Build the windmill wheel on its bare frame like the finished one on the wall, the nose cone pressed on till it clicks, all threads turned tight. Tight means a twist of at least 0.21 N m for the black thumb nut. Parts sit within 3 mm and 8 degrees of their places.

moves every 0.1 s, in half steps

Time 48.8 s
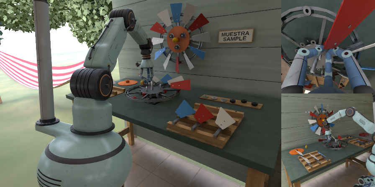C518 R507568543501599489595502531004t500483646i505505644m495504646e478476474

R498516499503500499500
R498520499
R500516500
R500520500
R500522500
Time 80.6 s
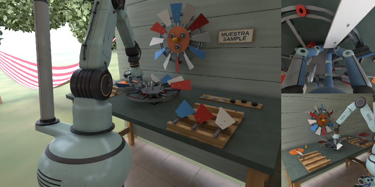C518 R490575515507600501469501595011t500479646i508506645m493506646e468455452

R504482501t500492500i510505501m489505501
R506464502t500497501i509504502
R504438501t500503501m495502501
R506420496500504500500t500505500
R521424465499524502500i502500500m498500500
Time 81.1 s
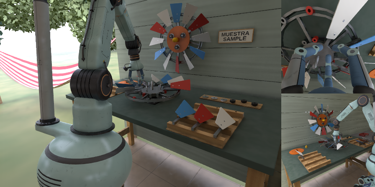C518 R491562515507600501470501596028t500476647i518511646m482511647e466451445

R538446431499548502500i501500500
R552472406500564504500
R561490388500576504500
R564500381499582504500
R564502381497582503500
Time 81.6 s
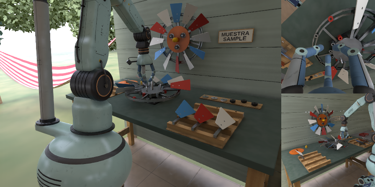C518 R503555492503600499523500597028t500477646i519511646m481511647e463445429

R563502383497580501500
R561502382497580501500
R561502382495580502500
R564502381493582502500
R566502380494582500500
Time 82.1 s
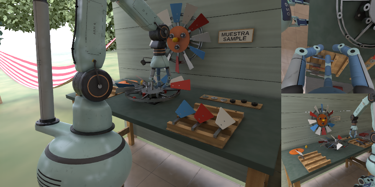C518 R521555457498600496587503548028t500477646i519511646m481511647e461443422

R564502379494580500500
R562502380492580499500
R564502379490582498500
R565504381490580498500
R563506383490580498500
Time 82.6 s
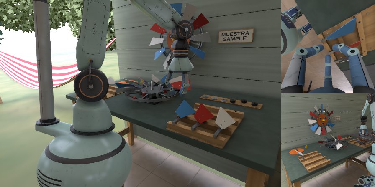C518 R537555425494600494597504475028t500477646i519511646m481511647e469445423

R558522389490574498500
R549542407490560498500
R533566440493540497500
R514582475496518499500
R503574493
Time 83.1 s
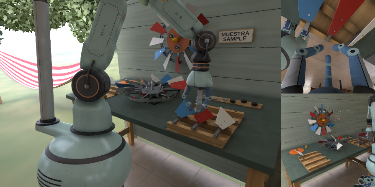C518 R548566405491599492575501434028t500477646i519511646m481511647e488450420

R501554498
R500528500
hold
hold
R500500500
